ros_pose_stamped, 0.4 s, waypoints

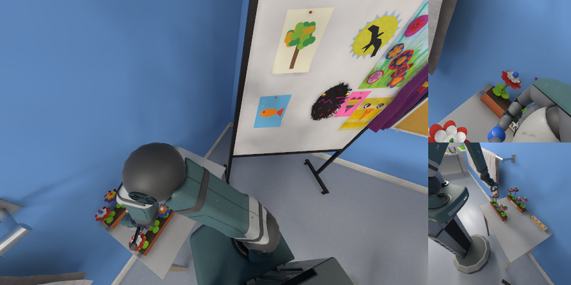R 265 440 218, -11 8 -99, 61 79 0, 5, tips 18 32 106, 18 60 108, 6 44 63. Base. Camera 14 148 962, 64 -21 -74, -32 -95 0
pose: {position: {x: 0.2650, y: 0.4397, z: 0.2175}, orientation: {x: -0.324, y: -0.943, z: -0.021, w: 0.065}}
gripper: {position: 0.0049}
thumb: {thumb_x: 0.0182, thumb_y: 0.0325, thumb_z: 0.1060}
index: {index_x: 0.0180, index_y: 0.0603, index_z: 0.1080}
middle: {middle_x: 0.0064, middle_y: 0.0445, middle_z: 0.0631}
base: {forward: 0.0000, left: 0.0000, turn_left: 0.000}

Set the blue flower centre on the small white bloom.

pose: {position: {x: 0.2421, y: 0.4577, z: 0.1773}, orientation: {x: -0.299, y: -0.952, z: -0.019, w: 0.065}}
gripper: {position: 0.0000}
thumb: {thumb_x: 0.0183, thumb_y: 0.0358, thumb_z: 0.1043}
index: {index_x: 0.0191, index_y: 0.0545, index_z: 0.1053}
middle: {middle_x: 0.0064, middle_y: 0.0440, middle_z: 0.0637}
